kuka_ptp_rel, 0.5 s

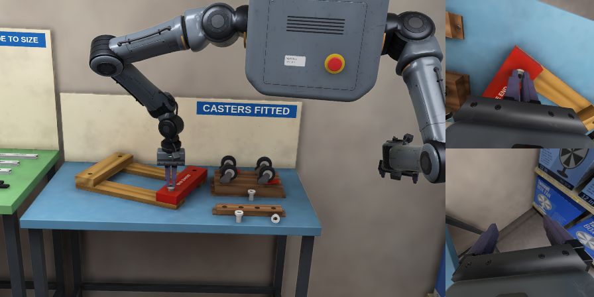R joints -46 14 -3 125 24 -33 -168, 315 -356 159, 71 -28 -65, -34 -94 4, 94. L joints -16 76 -32 111 -47 -29 116, 223 429 84, 1 0 -100, -25 97 0, 10. Torso joints 606. Base. Camera -1250 47 761, 93 13 -34, 15 -99 5

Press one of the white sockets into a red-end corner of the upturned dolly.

R: PTP_REL {A1 -0.12, A2 0.08, A3 0.10, A4 0.11, A5 -0.06, A6 -0.05, A7 0.08}
L: PTP_REL {A1 0.34, A2 -2.59, A3 -0.85, A4 -2.66, A5 1.12, A6 -0.72, A7 -2.71}
L: GRIP(9.9)
